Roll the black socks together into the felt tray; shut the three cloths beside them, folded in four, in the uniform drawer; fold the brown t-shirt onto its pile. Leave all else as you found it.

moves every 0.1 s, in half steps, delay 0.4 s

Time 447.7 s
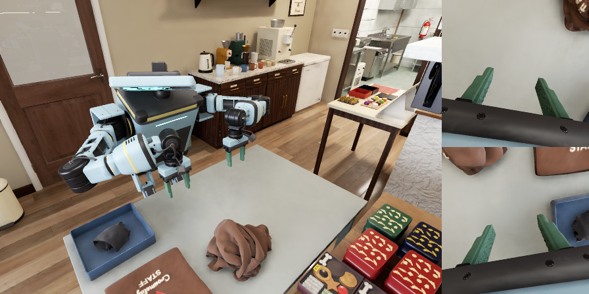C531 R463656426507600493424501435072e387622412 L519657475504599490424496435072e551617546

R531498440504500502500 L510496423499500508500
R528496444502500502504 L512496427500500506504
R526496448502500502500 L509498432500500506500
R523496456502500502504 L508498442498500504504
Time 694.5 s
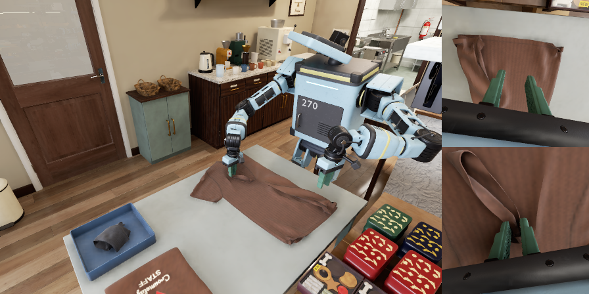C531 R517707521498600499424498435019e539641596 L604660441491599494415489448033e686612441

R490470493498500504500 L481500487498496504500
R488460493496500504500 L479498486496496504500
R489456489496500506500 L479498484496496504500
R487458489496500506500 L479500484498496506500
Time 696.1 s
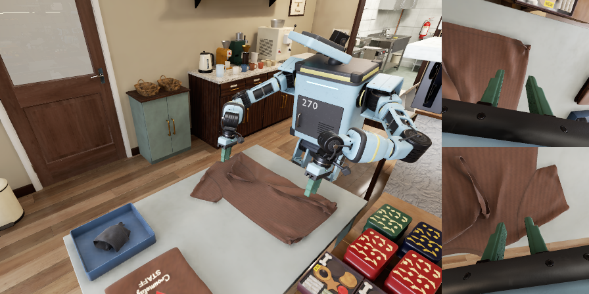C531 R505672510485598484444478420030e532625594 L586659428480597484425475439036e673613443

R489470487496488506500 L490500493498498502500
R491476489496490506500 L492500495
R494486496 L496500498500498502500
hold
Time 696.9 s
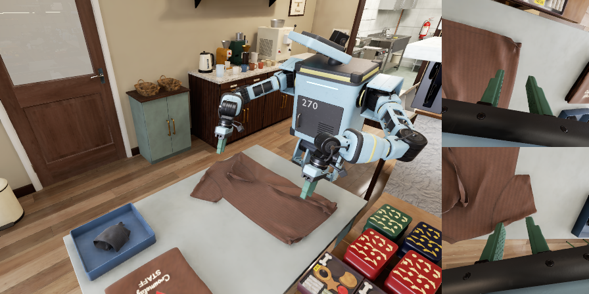C531 R500659505480595475462469413033e530619592 L582659425477596481428470437036e671613443

B522500501
B531500502
B529500502
B516500501
hold
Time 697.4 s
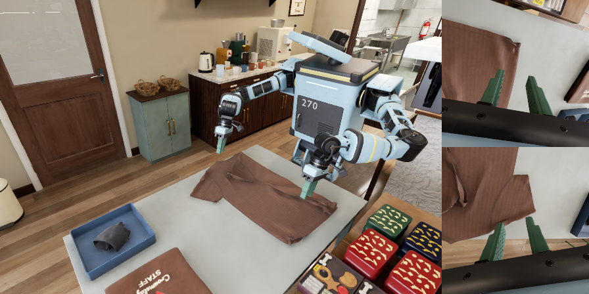C531 R498658502480595474463468413033e527619589 L580658423477595481428470437036e668613440

hold
L506494504
hold
hold
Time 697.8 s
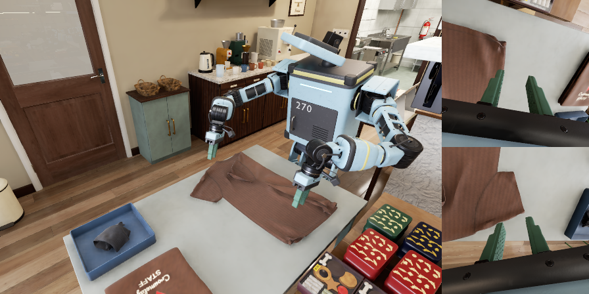C531 R490660495481595475463469412033e521619583 L572660416478596481428471437036e662613435

hold
hold
hold
hold
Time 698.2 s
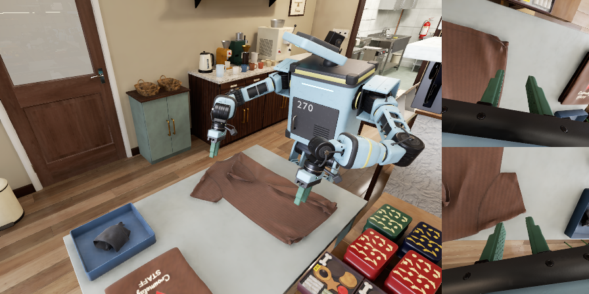C531 R491659496481595475463469413033e521619584 L574659417478596481428471437036e663613435

hold
R500512500e498514498 L500512500e498518500
R502530502502500498500e492536497 L502528502502500498500e494548496
R504550502502500496500e484560497 L502548502e493574491
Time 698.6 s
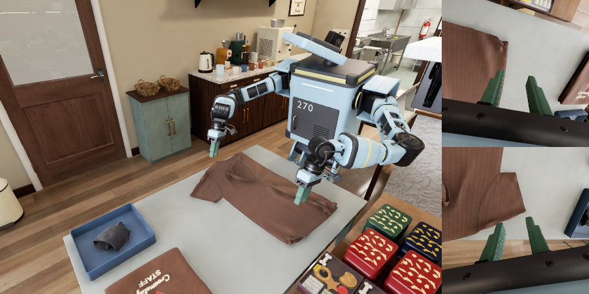C531 R492659496480595474463469413033e521619584 L574659417477595481428470437036e663613435

R500554500502500498500e480570499 L500552500502500498500e495586488
R498550500e480570499 L500548498e495586490
R500544500e482566501 L500544500e495580492
R500538500e484560501 L500540500e494574494
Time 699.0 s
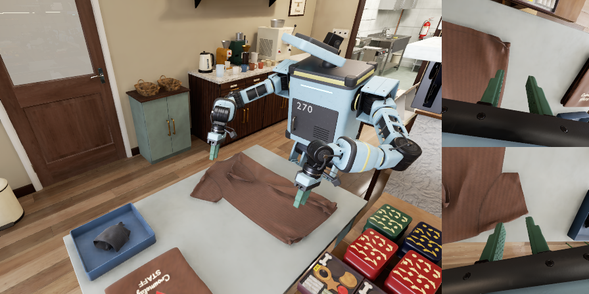C531 R492666496482595476462471412033e520627584 L574666418479596483428473437036e662623435

R500532500e486554499 L500532500e494566494
R498530498e488552497 L498532500e492562493
R498532498e488552497 L498532500498500500500e492562495
R500536500e490554499 L500536500498500500500e492564497
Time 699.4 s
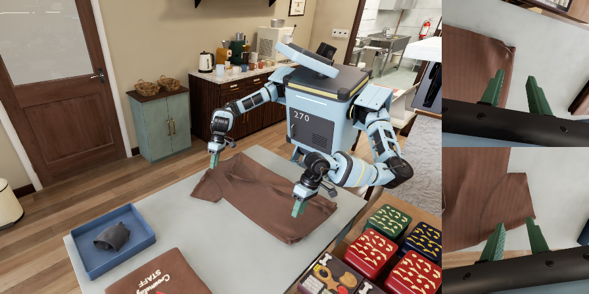C531 R492676496482595476462471412033e517638584 L574676418479596483428473436036e661637433

R500532500e490550499 L498532500e494560498
R498532500498500502500e492550499 L500534498e492562499
R498534500e494550500 L500534498e492564503
R500534500e494548498 L498534500500500502500e492562505
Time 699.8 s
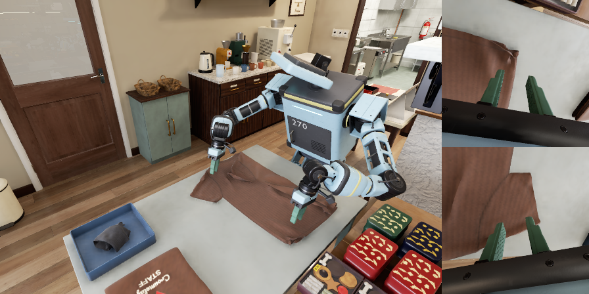C531 R492685496482595476462471412033e514654583 L574685418479596482428472437036e659655432

R500530498e494546496 L498534500498500502500e490562505
R500528498e494544496 L500530500e487562507
R500520498500500502500e494538496 L500520498e483556509
Re498520498 L498506500e485540511
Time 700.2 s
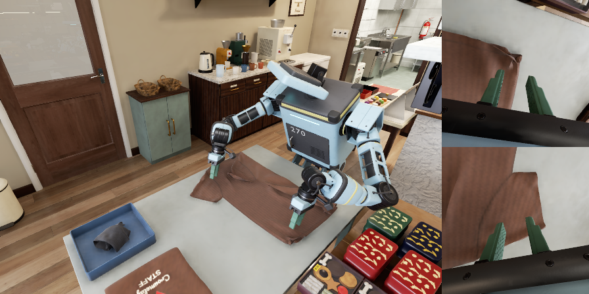C531 R492692496481595475463470412033e512665583 L574692417478596482428472437036e657669432

Le491518509
R498500500
L500504498500500500500
hold
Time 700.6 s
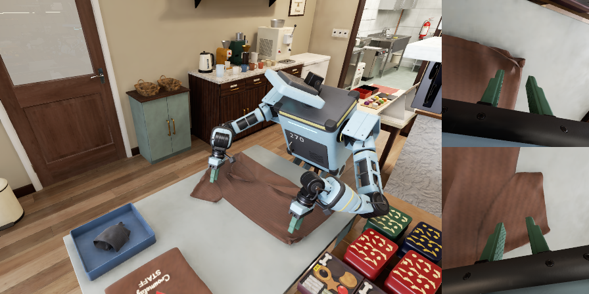C531 R492696496480595475463469412033e511671582 L574697417478596481428471437036e655679433

hold
Le509488491
Le520470479
Le524458474
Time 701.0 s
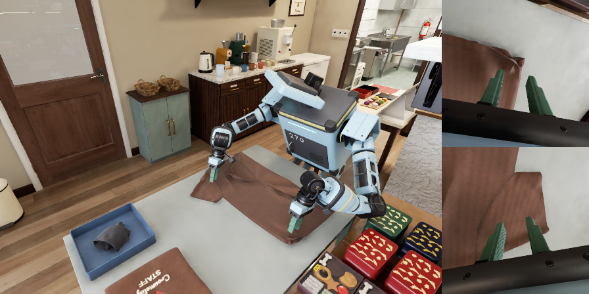C531 R491696496480595475463469412033e511672581 L573696417477596481428471437036e654681434

Le522454474
Le520452475
Le518452479
Le515452481
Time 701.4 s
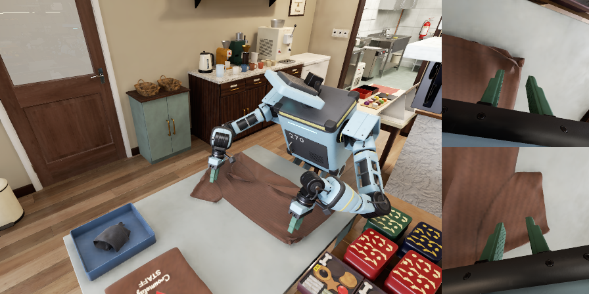C531 R491696496480595475463469412033e511672581 L574696417478596481428471437036e655677432

L500502502e513452483
Le511452485
Le511450487
Le507456490
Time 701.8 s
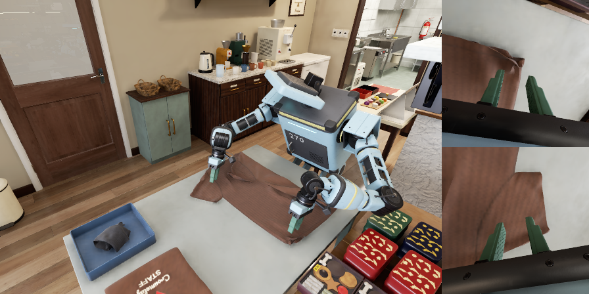C531 R491696496480595475463469412033e511672581 L573696417478596481428470437036e660664426

Le507456492
Le505454492
L502500498e502454494
Le500454496
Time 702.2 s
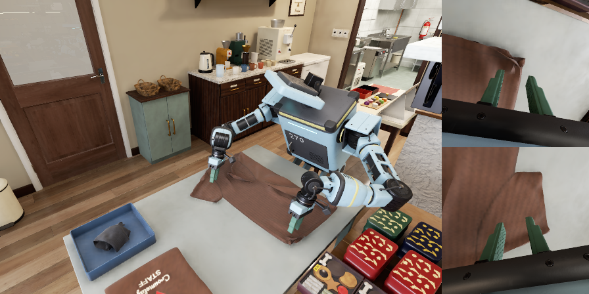C531 R491696496480595475463469412033e511672581 L573696417477596481428470437036e662654423

Le498454498
Le500456498
Le498454500
Le494462502
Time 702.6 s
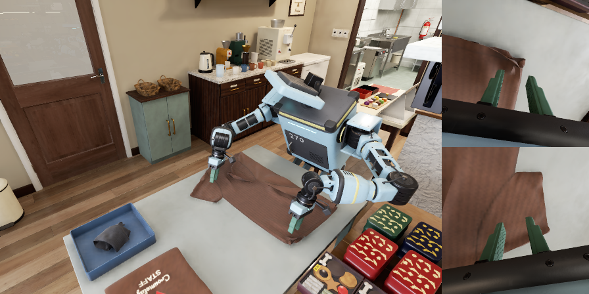C531 R491696496480595475463469412033e511672581 L574696417477596481428470437036e663643422

R500498500498500500500
hold
hold
hold
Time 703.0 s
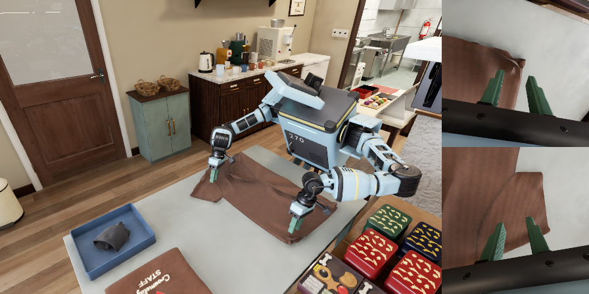C531 R491696496480595475463469412033e511672581 L574696417477595481428470437036e662636422

hold
Re487476509
Re479456516
Re479452514
Re481454513
Re483452511
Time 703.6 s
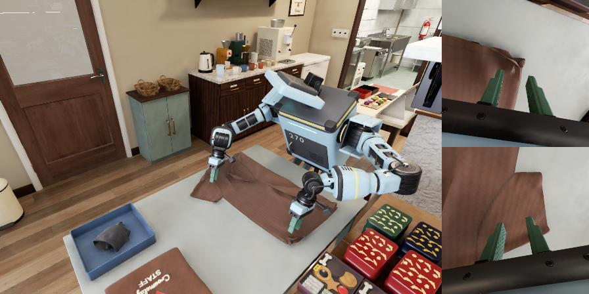C531 R492696496481595474463469413033e510670583 L574696417477596481428470437036e662634422

Re485452509
Re487452507
R502500500e490452505
Re492450503
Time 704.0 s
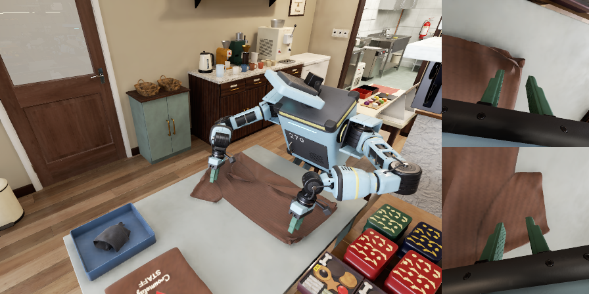C531 R491696496480595474463469413033e506660586 L574697417477596481428471437036e662634422

Re494452502
Re496454502
Re496452500
hold
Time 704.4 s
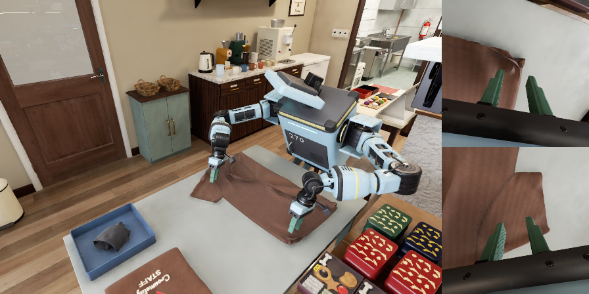C531 R491696496480595474463469413033e504652587 L574696417477596481428470437036e662634422

hold
hold
hold
R488506495504508494500 L496506498507500492500
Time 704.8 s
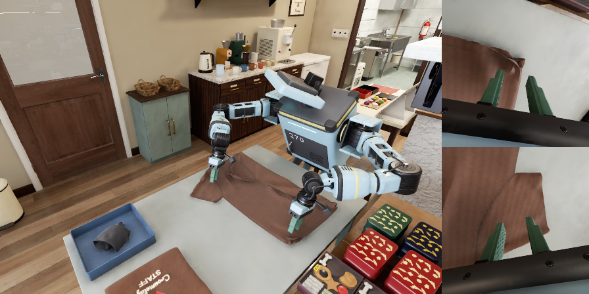C531 R491696496480595474463468413033e503641587 L574696417477596481428470437036e662634422

R477510488511516491500 L490512495511500485500e466498503
R467516483515520487500 L484518493516500479500e449500506
R461518481515524483500 L483520491520500475500e435502511
R461518479515526483500 L483520493522500476500
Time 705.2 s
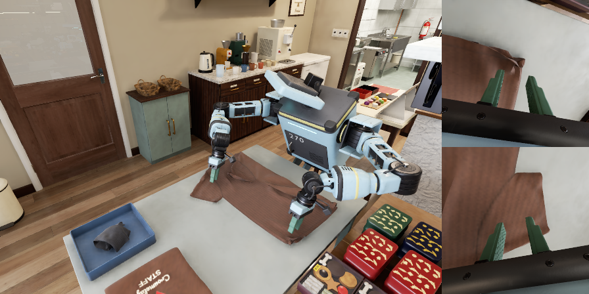C531 R491696496481595475462469413033e503640586 L574696417478596482428471437036e661634422

R463516479515524485500 L483518493520502477503
R473524486513518487500 L490522495515502481500
R479518488507512492500 L492518497509500489500
R486518493504506498500 L496518500504500494500
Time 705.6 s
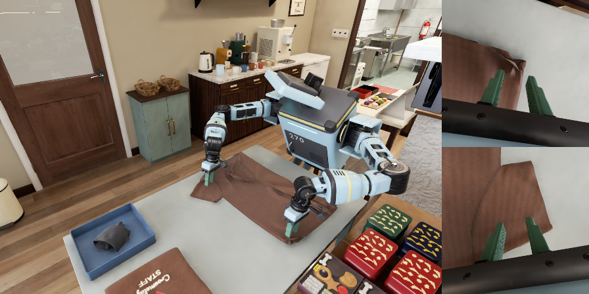C531 R485699493488598486447482417033e505641576 L571700416492599493425489435036e651634423

R492518495 L500518500
R494522498 L500520500
R494522498 L500520500
R496520498 L500520500
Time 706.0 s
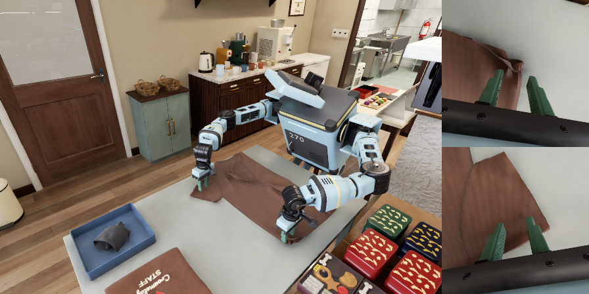C531 R478704489496600497434495425033e512644560 L568705414506600505425508435039e639638427

R498518498 L500518500
R498516498 L500514500
R498512500 L500510498
R498508500
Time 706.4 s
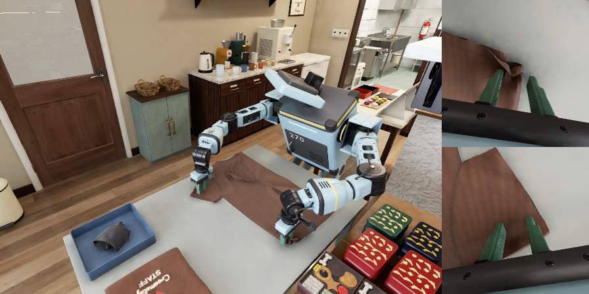C531 R477708488496600497434496425033e513646559 L568708415507600506424509435039e638640427

R498508500500502500500
hold
R498508500500500500500
hold
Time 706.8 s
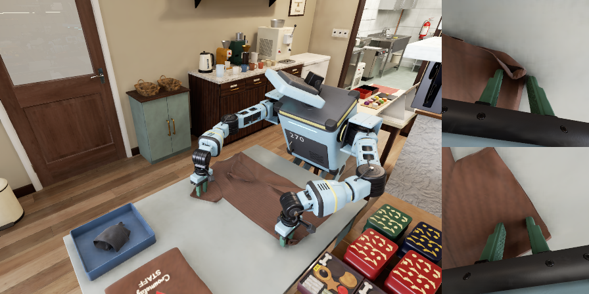C531 R477711488496600497434495425033e514647557 L568711415506600505424508435038e638641427

R498508500500500500496 L500510500500500498494
hold
R498508498500500500495 L504508502502500496494
L506508504504500496500
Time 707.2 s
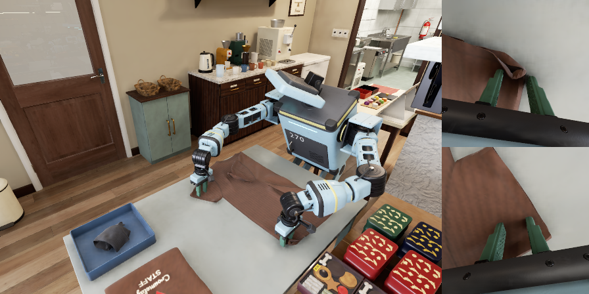C531 R477711488496600497434495425033e514647557 L568711415506600505424508435038e638641427

R498508500500500502495 L508508507504500494494
hold
R498508500498500500495 L508510505504500494494
L508510505
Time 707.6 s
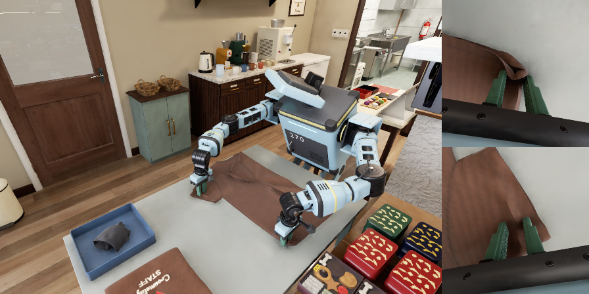C531 R476711488497600497434496425025e515647557 L568711414506600505424508435028e638641427

R500508498500500500495 L508510505502500496493
L508510507504500494500
R500508500500500502497 L508510507504500494496
L508510507
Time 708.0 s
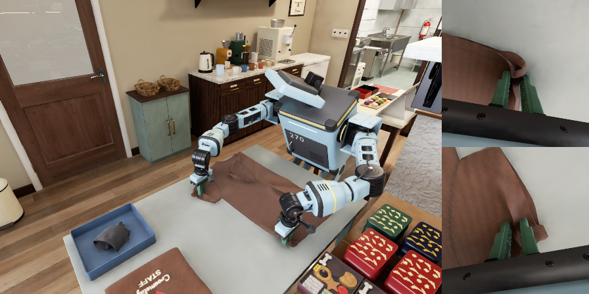C531 R476711488497600497434495425015e514647557 L568711415508599507425510435018e637641427

L508510507502500496500
L506510504504500494500
hold
hold
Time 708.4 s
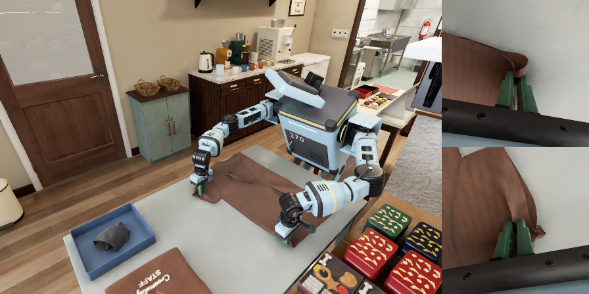C531 R477711488496600497434495425007e514647558 L569711415509599508425512435007e637642427

hold
hold
hold
hold
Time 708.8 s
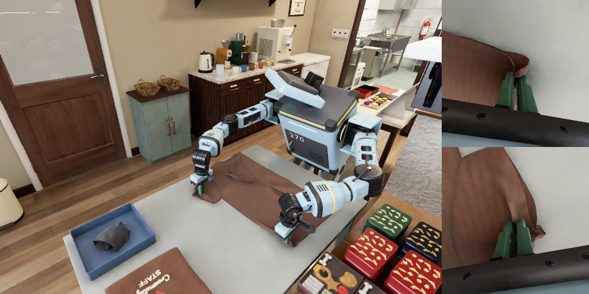C531 R477711488496600497434495425007e514647558 L569711416511599509425514435007e637642428

R502502502 L506506504500502498500
R506494506 L508500505500502500500
R509484509498502500495 L508490507500500502495
R513476511498502502500 L508482505498500504500
R515472513498502502500e480478533 L506478504496500504500e517478493
R515472513498502502500 L506476504496500504500
R517470513498502502500 L506474504496500504500
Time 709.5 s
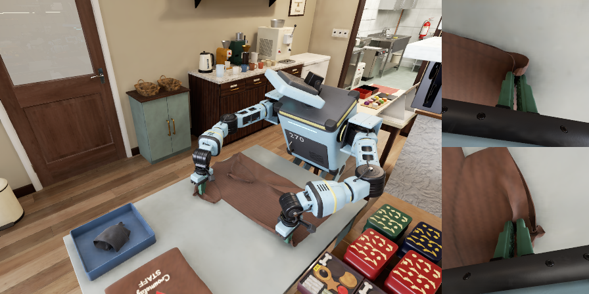C531 R478709489496600497433494426003e512646561 L570710417510599509425514435004e639641427

R519468513498502502500 L506474506496500504500
R519472517498502502500 L508478507498500504500
R521472520498502502500 L510480507498500506500
R524472522 L511482509496500506500
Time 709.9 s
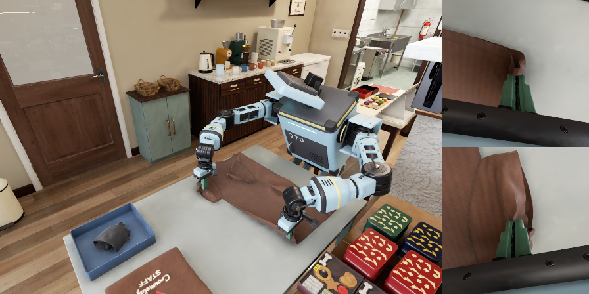C531 R481704492494600495433492427003e509643566 L571706417508600506425510435003e642638426

R530472526498504500500 L515482511494500506500
R538472531 L519482515496500506500
R543470537500504500500 L523482520496500506500
R545470539500506502500e491480543 L525482520493500508500
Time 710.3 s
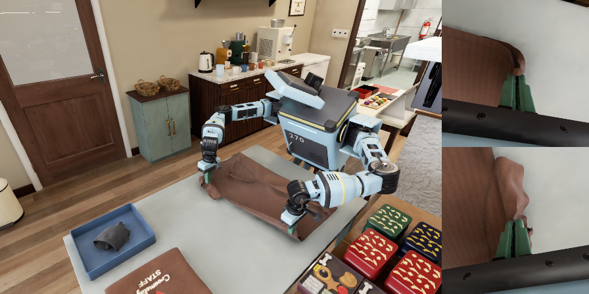C531 R486696496492599493432489428003e505639576 L574700419503600503424504435003e648635424

R547472540e493478544 L525482520493500508500e536486497
R545474539498504500500e495480540 L525484518496500506500
R539476535e497484536 L523486518496500506500
R532482528500502500500e498492524 L519492515
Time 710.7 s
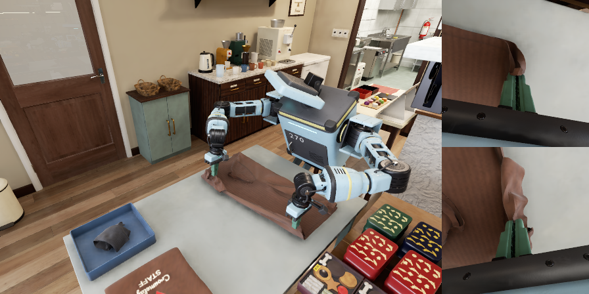C531 R494691503491599492430488430003e503637583 L577697423499600499424499435003e653633423

R525486520500502500500 L513492509498500502500
R513494511 L508498505
R504496502
hold
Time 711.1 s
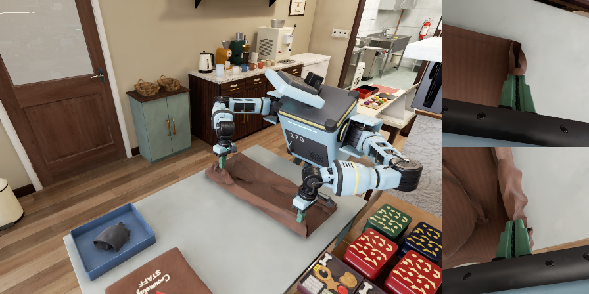C531 R503685511489599491428486432003e502633592 L583693427494600495425492435003e661630422

hold
hold
hold
hold
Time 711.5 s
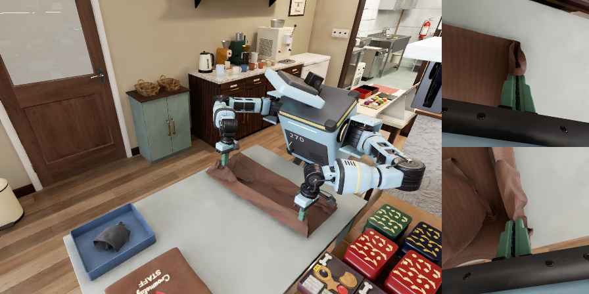C531 R506684513490599491427486433003e502632595 L584692428494600494425492435003e663630422

hold
hold
hold
hold
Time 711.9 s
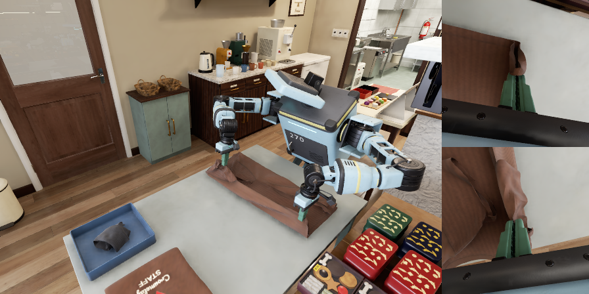C531 R506684513490599491427486433003e502632594 L584692428494600494425492435003e663630422

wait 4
R515502513500502500500 L510502507498500502500
R532506526 L517504515498500504500
R545508539 L525506520496500506500
R553508546500502500500 L528506522496500506500
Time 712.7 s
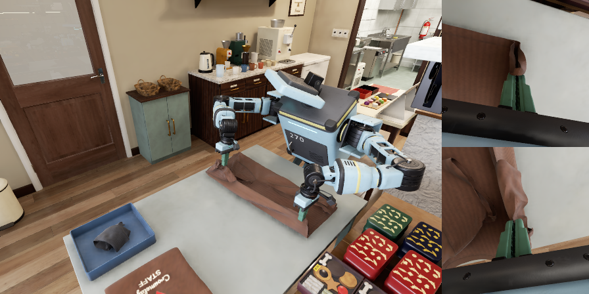C531 R506684513490599491427486433003e502632594 L584693428494600494425492435003e663630422

R557510548498504500500 L530508524496500506500
R558512551e502500532 L530510526496500506500
R555514548500502500500 L528510524496500506500
R549516542 L527510520496500506500
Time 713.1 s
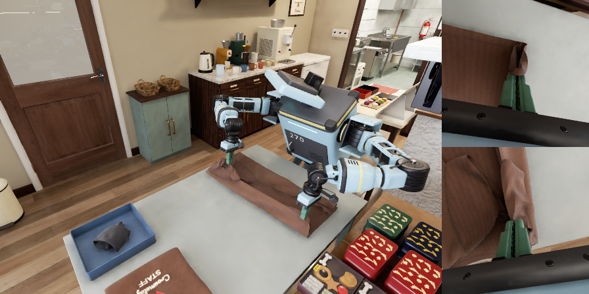C531 R513685519489599491427486434003e502633599 L588694431491599492425488435003e667631422

R541520535500502500500 L523514518496500506500
R538526533 L521520518496500504500e520506501
R536532533500500502500 L519524515496500504500e518506501
R536538531 L517528513496500506500e514508503
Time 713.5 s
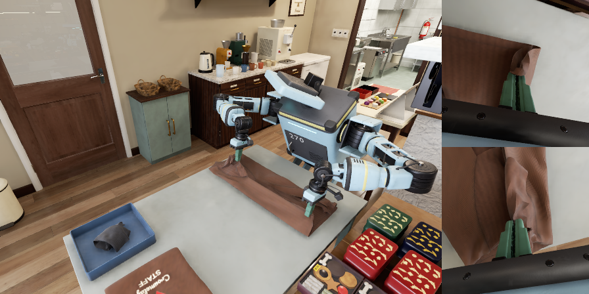C531 R525688530488599490425484435003e502633606 L594696436486598488426482436003e675633422

R534540527 L515528513496500506500
R528536524 L513526511496500506500
R522532522 L511524509
R517524515 L510516507498500502500
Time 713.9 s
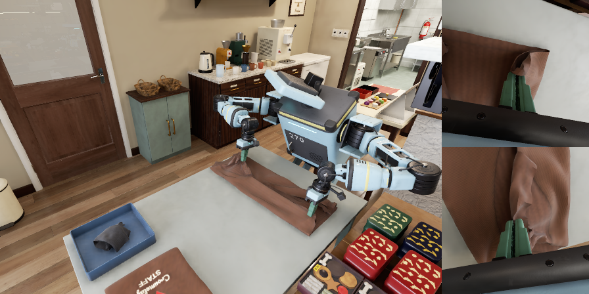C531 R534694537487599490425483436003e502636610 L599700440483597485426477436003e679634422

R509512509 L506508504
hold
hold
hold
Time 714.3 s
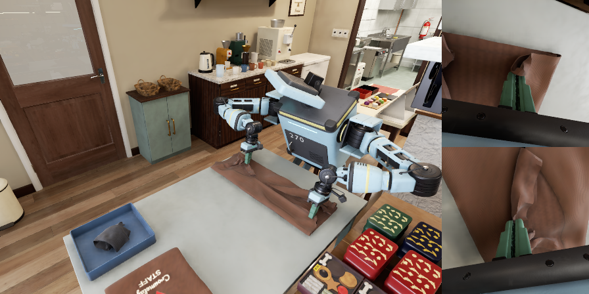C531 R540702542487599490425483436003e502640611 L602706442480596482427473437003e682637423

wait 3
R502502500500500500514 L500502500500500500514
R502502502502500498500 L502502500502500500512
R504502502504500494500 L502502502502500498500
R504502502504500494522 L502500502502500498507
R504502504505500492500 L504500502502500498500
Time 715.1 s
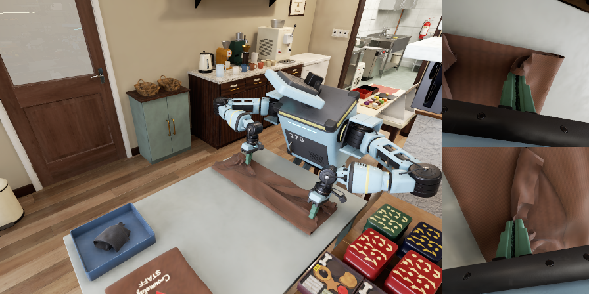C531 R540703543487599490425484436003e502641611 L602706443480596482427473437003e682637423

R506500506507500492516 L506500502502500496500
R510498507507500492500 L508500507502500496500
R513494509507500490500 L507498509504500496503
R515490513509500491500 L511496511506500494500
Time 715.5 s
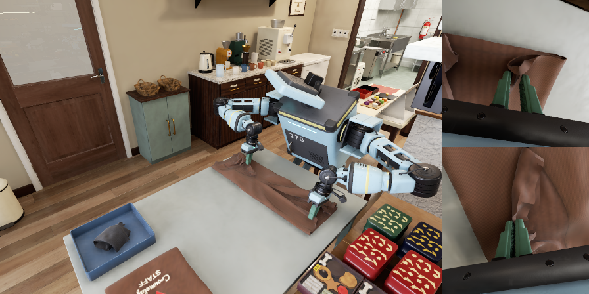C531 R541703544491599492425488435017e502642611 L602707443481597483427474437022e683637423

R517486515509500491503 L513492511507500492500
R515486513509500491500 L513490511507500490500
R509484509507500492500 L509488509507502492503
R498478502 L500482504504506494500
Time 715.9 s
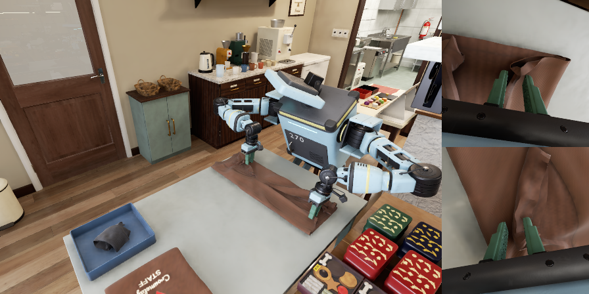C531 R543703545497600497424496435026e502641611 L604707444483597485426478436025e683637423

R484472497498500502500 L494474502502510494500
R471468492e501476512 L486464501502514494500
R461464489498500504503 L480456499502516494503e478474496
R457460487 L476452500502516494500
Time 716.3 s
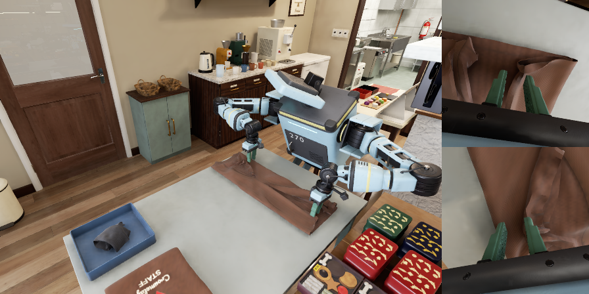C531 R546700548503600503424504435029e502640611 L606704447489599490425485436028e683636423

R457462487498500502500 L476454500502516494500
R465468489498500502500 L480462500502512496500
R473476492 L486470499500508498500
R484488495 L492484499500506498500
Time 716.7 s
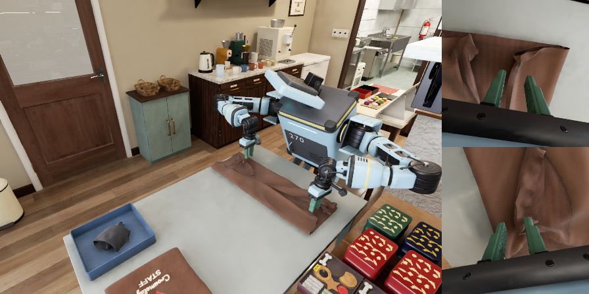C531 R539691546501600501424502435032e503635614 L603695447492600494417490445031e678631422

L498496500500502498503
R500500500 L500500500500500500500
hold
hold
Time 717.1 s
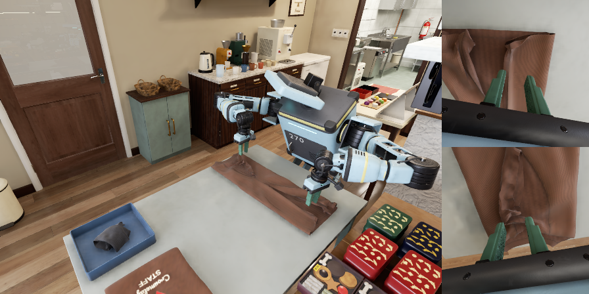C531 R532685544501600500424501435032e503633615 L599688447494600495413493451031e674628422

hold
R500496500e500496500 L498496500e500500498
R500486500500500502500e500502498 L498486500e500506498
R500474498e502504498 L500474500e502508500
R500462498e504494498 L500462498500500502500e504498502
